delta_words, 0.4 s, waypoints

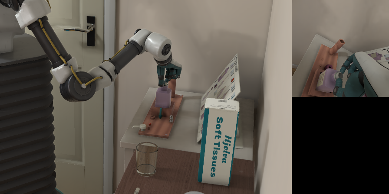R 101 701 1690, 2 100 4, 44 -4 90, 6, tips 18 32 106, 18 61 108, 6 45 62, -10 43 55, -22 42 51. Base. Camera 823, 2 41 91, 100 -4 0

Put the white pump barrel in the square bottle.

R down 1 tipright 1 open 4t500496500i500503500m500500500r500500500l500500501 B500500500
